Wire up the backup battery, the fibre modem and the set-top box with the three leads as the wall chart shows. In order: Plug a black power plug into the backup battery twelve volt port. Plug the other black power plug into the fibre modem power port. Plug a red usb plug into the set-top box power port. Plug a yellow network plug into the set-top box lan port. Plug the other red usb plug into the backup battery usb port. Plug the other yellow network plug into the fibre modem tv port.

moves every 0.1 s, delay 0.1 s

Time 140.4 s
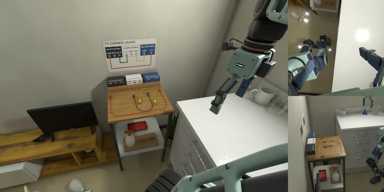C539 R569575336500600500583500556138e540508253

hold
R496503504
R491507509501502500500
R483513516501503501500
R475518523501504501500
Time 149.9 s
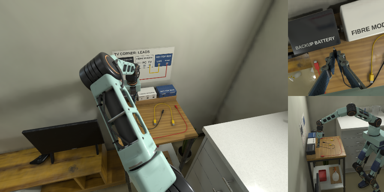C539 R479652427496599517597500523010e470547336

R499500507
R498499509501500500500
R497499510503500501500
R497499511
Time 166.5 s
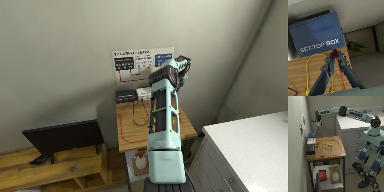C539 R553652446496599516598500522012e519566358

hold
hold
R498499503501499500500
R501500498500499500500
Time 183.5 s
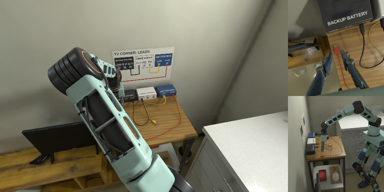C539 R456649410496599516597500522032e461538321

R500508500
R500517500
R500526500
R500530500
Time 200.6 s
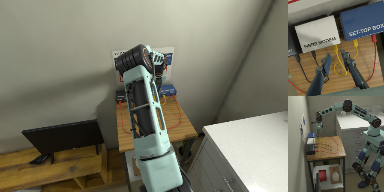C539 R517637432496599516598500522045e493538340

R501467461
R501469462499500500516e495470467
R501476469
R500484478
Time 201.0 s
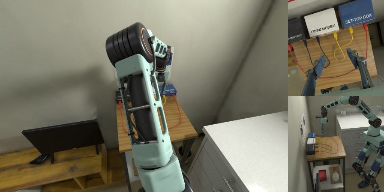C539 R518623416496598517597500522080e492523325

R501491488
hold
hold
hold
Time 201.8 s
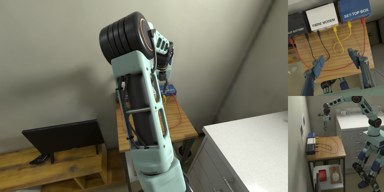C539 R518620411496599516597500522080e492521323

hold
hold
hold
hold
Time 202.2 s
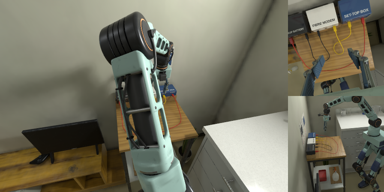C539 R518620411496599516597500522080e492521323

done
